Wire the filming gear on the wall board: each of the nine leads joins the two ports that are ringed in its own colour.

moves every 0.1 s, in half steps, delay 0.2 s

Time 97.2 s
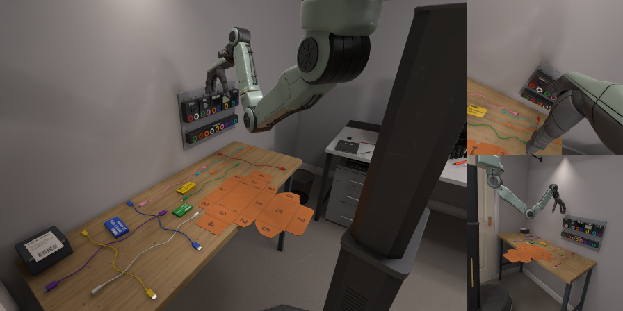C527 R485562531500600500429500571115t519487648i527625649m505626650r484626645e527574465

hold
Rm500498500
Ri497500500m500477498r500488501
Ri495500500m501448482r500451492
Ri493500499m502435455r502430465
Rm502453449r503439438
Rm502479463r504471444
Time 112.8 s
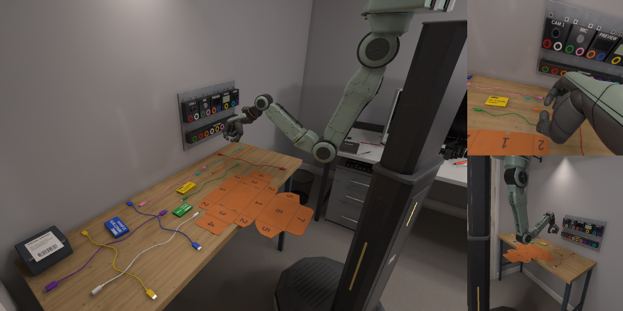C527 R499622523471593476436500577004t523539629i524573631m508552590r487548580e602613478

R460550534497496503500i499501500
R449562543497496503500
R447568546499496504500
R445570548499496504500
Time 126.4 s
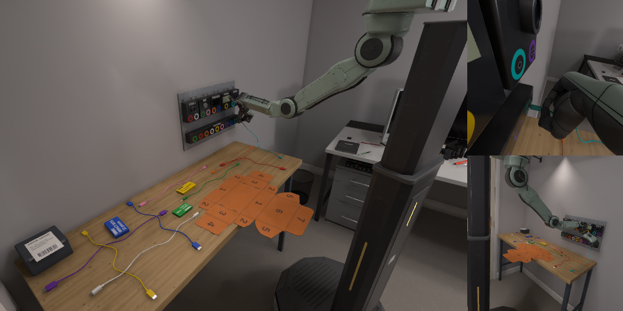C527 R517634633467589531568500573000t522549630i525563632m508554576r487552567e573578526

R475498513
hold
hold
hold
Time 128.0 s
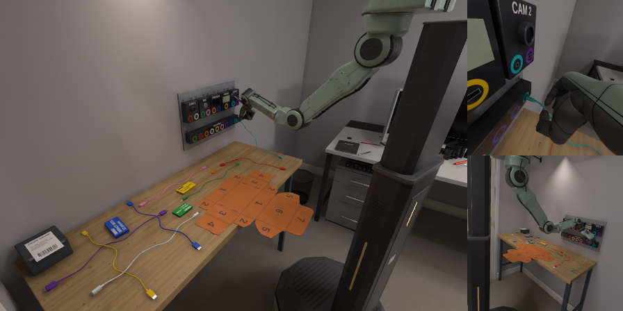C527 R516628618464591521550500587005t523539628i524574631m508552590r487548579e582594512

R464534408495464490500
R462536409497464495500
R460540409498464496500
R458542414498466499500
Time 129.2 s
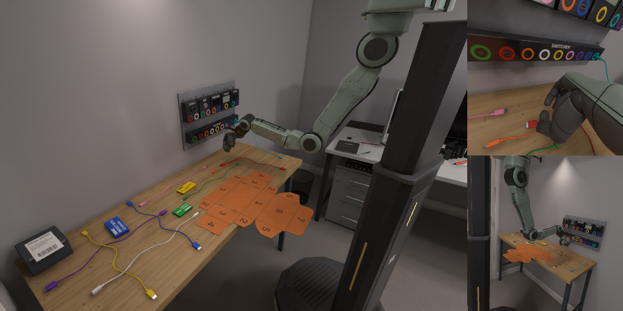C527 R488656558464593490472500596004t523539628i524573631m508552590r487548579e592608487

R478534470496462507500
R491526489498462506500
R497522503497462503500
R500522506497462503500
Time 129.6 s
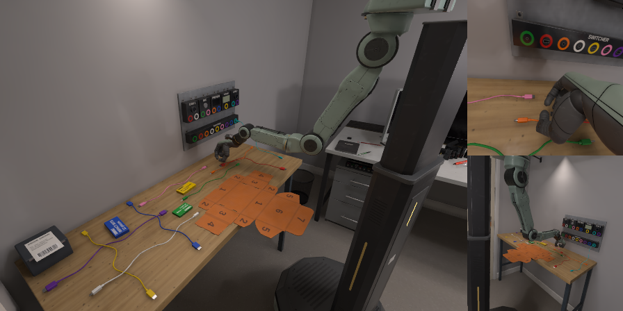C527 R481665548465591477446500584004t523539628i524573631m508552590r487548579e592607489

R500522506497466503500
R499518504499470502500
R500512503499478502500
hold
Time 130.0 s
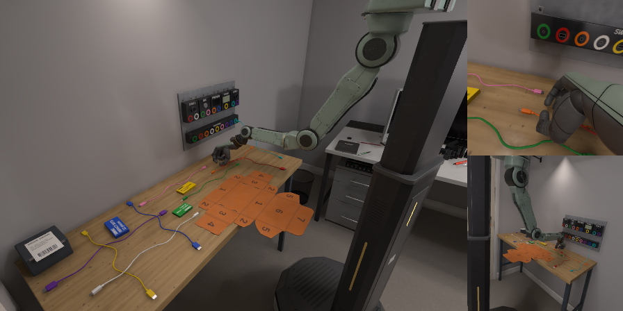C527 R481670548471590467425500566004t523539628i524573631m508552590r487548579e588604496

hold
R500498500500500500500
hold
hold
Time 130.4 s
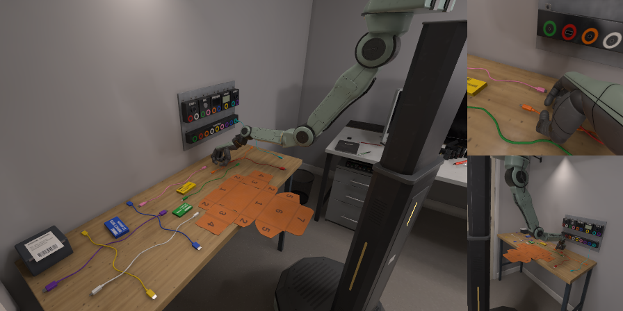C527 R482671548473590465421500561004t523539628i524573631m508552590r487548579e587603498

R489508488
R480516477
R480522474
R483524480
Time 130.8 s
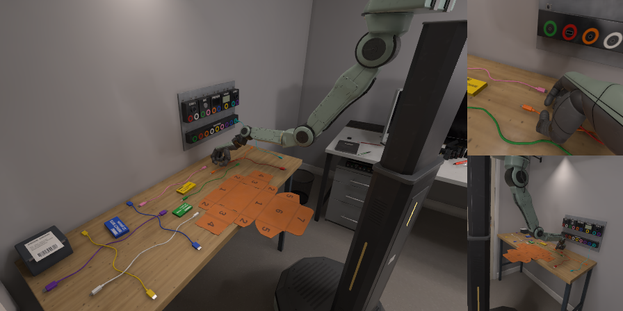C527 R480672546473589465421500561004t523539628i524573631m508552590r487548579e586602497

R491524489
R498522499500500500500
R502514501
hold
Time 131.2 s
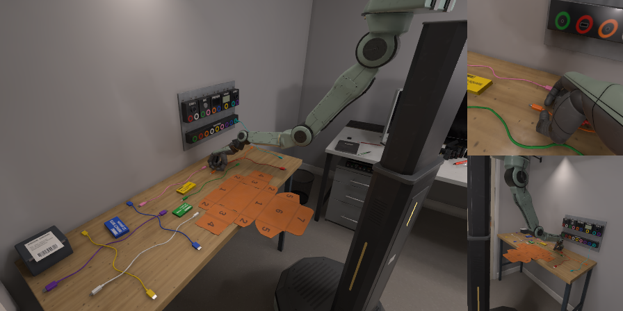C527 R477677543473590465421500561004t523539628i524573631m508552590r487548579e583601498

hold
R501502498
R500506500
hold
Rt499500501
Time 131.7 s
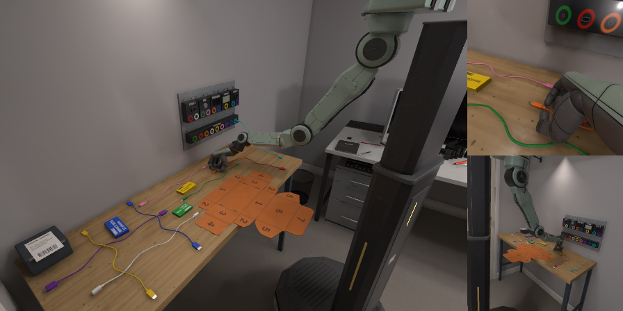C527 R477679543473590465421500561004t523539628i524573630m508552590r487548579e583601498

hold
Rt499501501
Ri500499501
Rt499504500i500495500
hold
Rt500504500i501495500
Ri500495500
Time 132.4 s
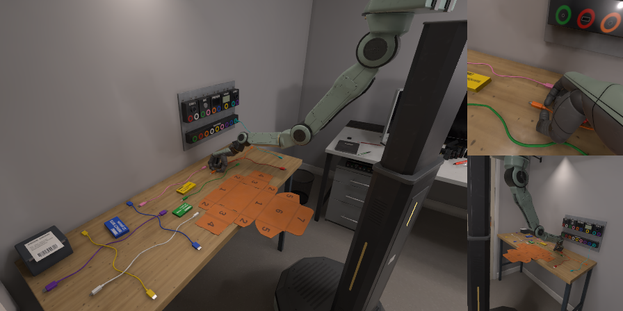C527 R477679543473590465421500561001t523541628i524570631m508552590r487548579e583601498

Rt499503500i500495500
Rt499503500i500495500
Rt500505498i501495497m500500499
Rt502516491i504485490m500500497r500501497
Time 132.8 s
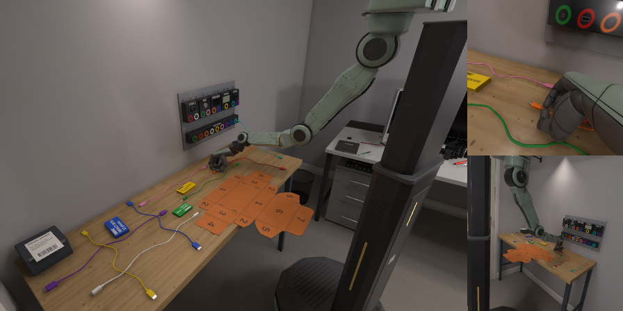C527 R477679543473590465421500561000t523544628i525565631m508552590r487548579e583601498

Rt504526483i506476481m500499496r500500496
R500500500t504528481i506474479m500500496
R503482503i506475480m500500496r500500497
R506458505t503525484i506477482m500500496r500500497
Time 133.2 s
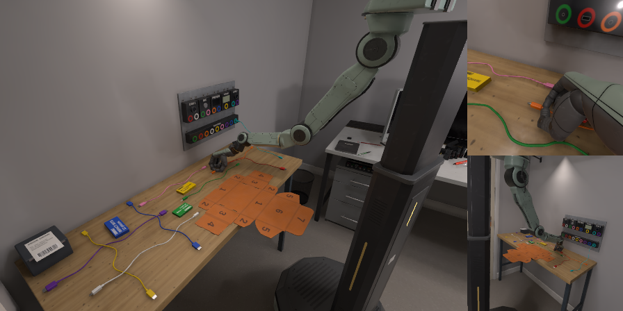C527 R477679543473590465421500561000t524548627i525562629m508552586r487549576e583601498

R513440501499504502500t503521487i505479485m500500496r500500497
R518432492499510502500t502518489i504482488m500500496r500501497
R523430480499514502500m500500496r500501497
R523432470497518500500t503521487i505479485m500500496r500501497
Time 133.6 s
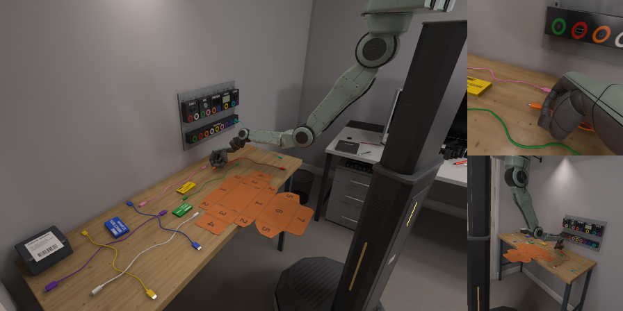C527 R479669543472589465422500563000t524549627i525562630m508552581r487548573e589605493

R524432463496520502500t503525483i506476481r500501497
R525426459497522503500t504527481i507474479m500501498r500501497
R528420458497524503500t504528480i507473478m500502499r500501498
R528414461495524503500m500502499r500502499
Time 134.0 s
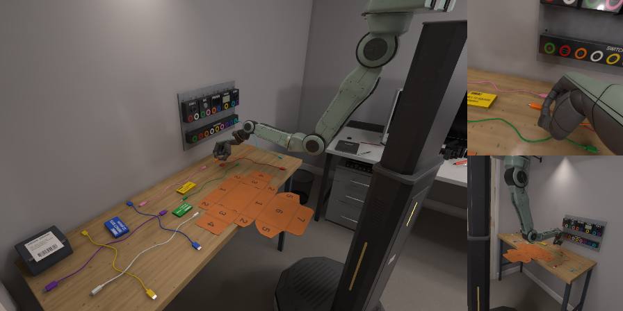C527 R484654537465588469432500574000t524549628i525562630m509552577r487550569e599611483

R529410467495524503500
R526406473496524505500
R524404478496524505500
R523402486496522505500
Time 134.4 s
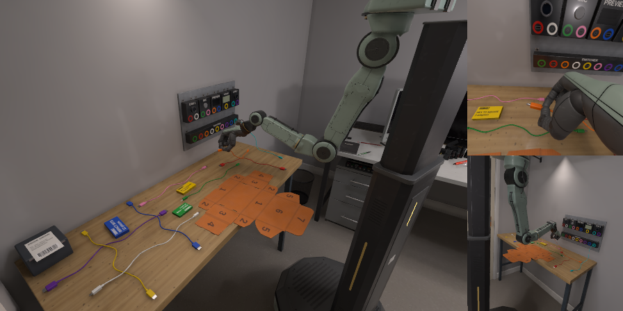C527 R491634529457587474448500585000t524549628i525562631m509554576r487552567e605613477

R522404493496520505500
R520402501496520505500
R516402506498520506500
R515400507496518507500
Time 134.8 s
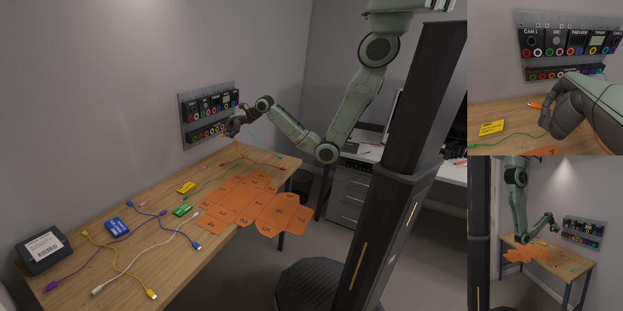C527 R496612527449584480463500593000t524549628i525562631m509554576r487552568e602613477

R516400509496518507500
R516400509498518506500
R516400509499518507500
R515404510499518507500
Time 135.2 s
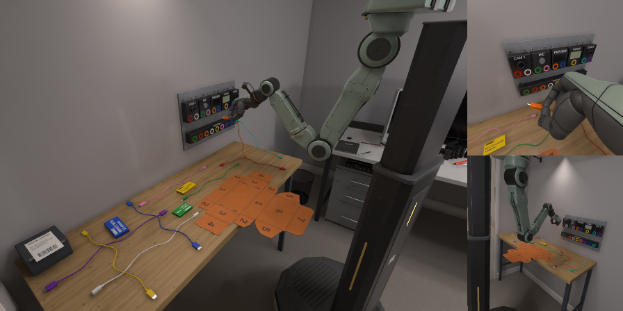C527 R500590529442580487478500598000t524549628i525562631m509554576r487552568e593609481

R513412509499516504500
R509430508499512504500
R506452505500508503500
R503476503500504500500t504526481i506474479
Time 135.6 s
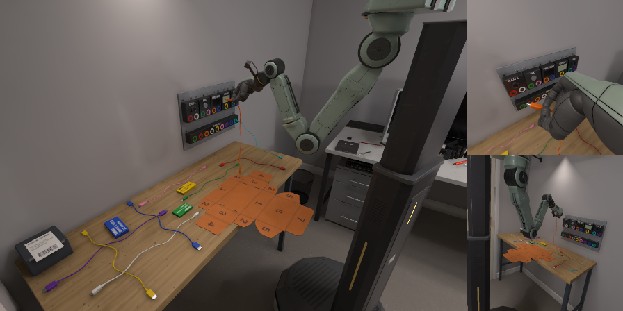C527 R503570532437577494491500600000t523549628i525562630m509554576r487552568e581604487

Rt503523485i505477483m500500498r500500498
Rt502519488i504480486m500501497r499501497
Rt501515491i503484489
Rt501513493i503486491m500500499r500501500
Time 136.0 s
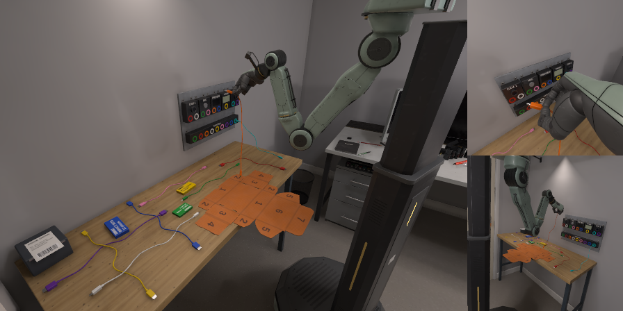C527 R503566532436577496494500600000t524549628i525562631m509554575r487552567e579602488

Rm500499501r500500501
Rt501514492m500499502
Rr500499501
hold
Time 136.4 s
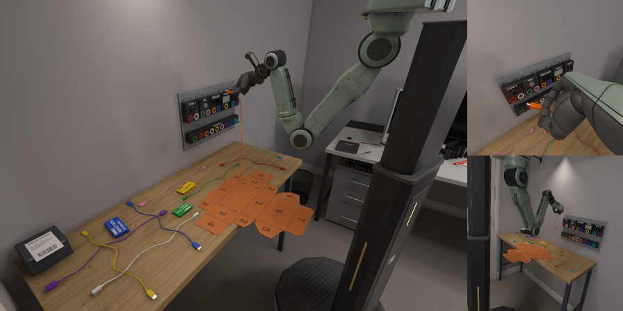C527 R503566532436577496494500600000t523548629i525562631m509554574r486553566e579602488

Rm500500501
hold
hold
hold
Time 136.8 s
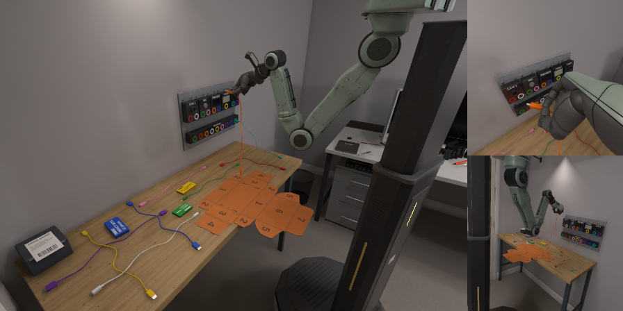C527 R503566532436577496494500600000t523548628i525562631m509554575r486552567e579602488

hold
hold
hold
hold
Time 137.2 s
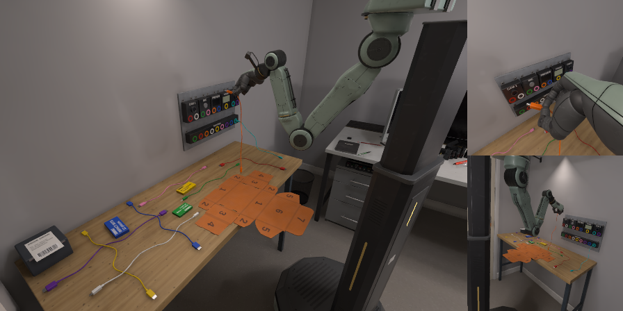C527 R503566532436577496494500600000t523548628i525562631m509554575r486552567e579602488

hold
hold
hold
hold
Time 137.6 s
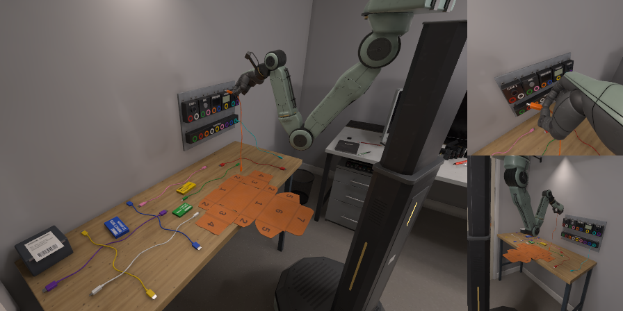C527 R503566532436577496494500600000t523548628i525562631m509554575r486552567e579602488

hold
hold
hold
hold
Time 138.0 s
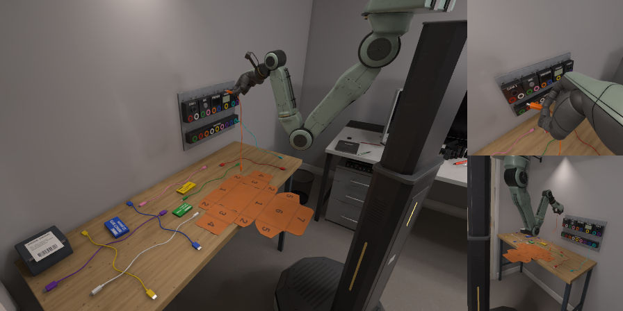C527 R503566532436577496494500600000t523548628i525562631m509554575r486552567e579602488

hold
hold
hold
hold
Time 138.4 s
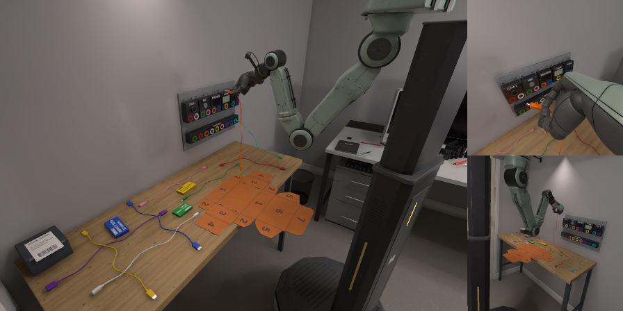C527 R503566532436577496494500600000t523548628i525562631m509554575r486552567e579602488

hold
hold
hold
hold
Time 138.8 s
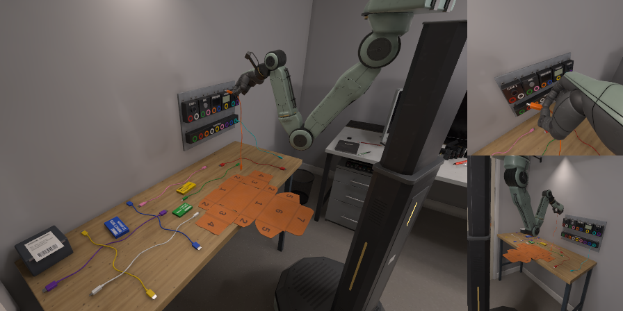C527 R503566532436577496494500600000t523548628i525562631m509554575r486552567e579602488

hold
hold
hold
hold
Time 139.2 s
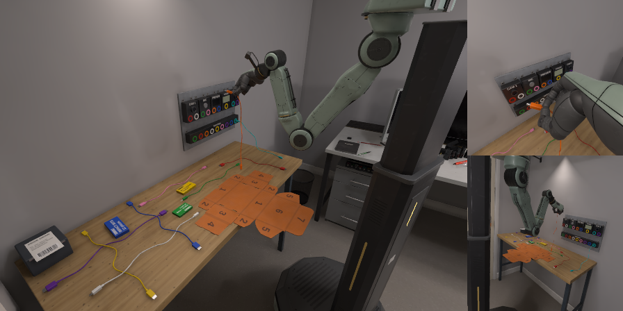C527 R503566532436577496494500600000t523548628i525562631m509554575r486552567e579602488

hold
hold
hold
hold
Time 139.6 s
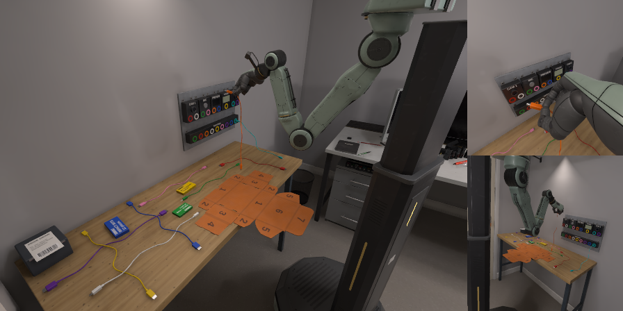C527 R503566532436577496494500600000t523548628i525562631m509554575r486552567e579602488

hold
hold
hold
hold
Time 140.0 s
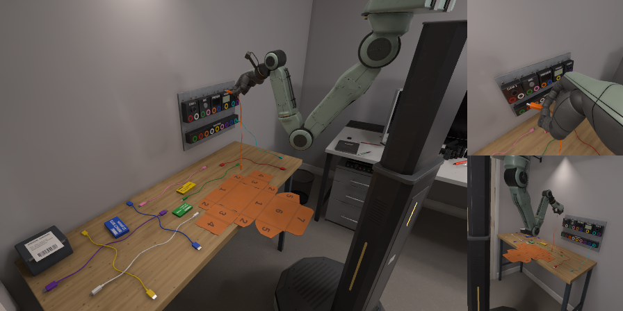C527 R503566532436577496494500600000t523548628i525562631m509554575r486552567e579602488

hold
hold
R501502477500508503500
R501506453500514506500
R498508432501520508500
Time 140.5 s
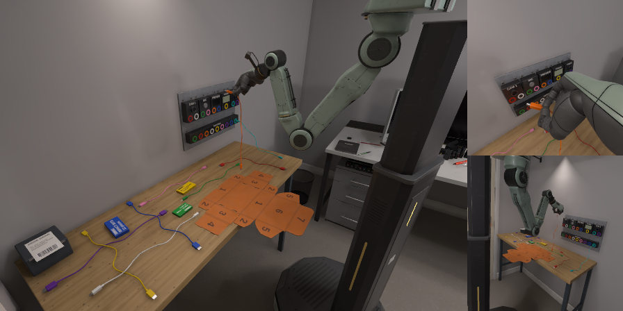C527 R503566531435576497496500600000t523548628i525562631m509554575r486552567e579603486

R499510419501524508500
R500510415501524508500t502517490i504483488
R500512418499524510500t502520488i504480486
R496522422501528508500t503522485i505478483
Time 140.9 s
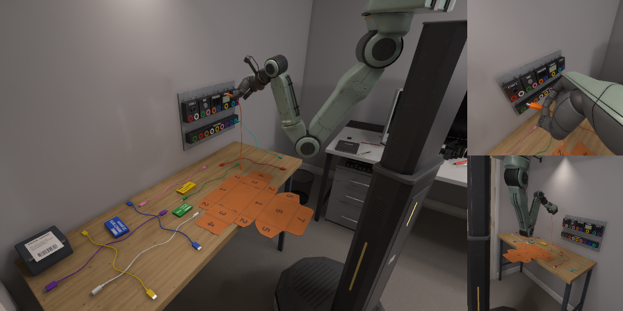C527 R503568514431572509513500599000t523548628i525562631m509554575r486552567e581606472

R490536426502534504500t503525483i506476481
R483548453498532499500t504527480i506473477
R476558503495524490500t504528479i507472476
R475560544492518485500
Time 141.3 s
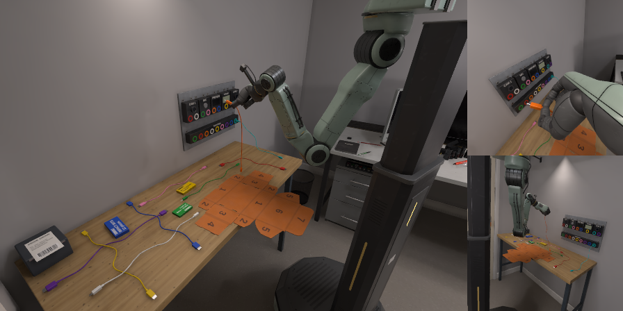C527 R502575500432569526536500593000t523549628i525562631m509554575r486552567e584607461

R477554563492512485500
R479550564492508485500
R480550562492508485500
R479550561492508485500
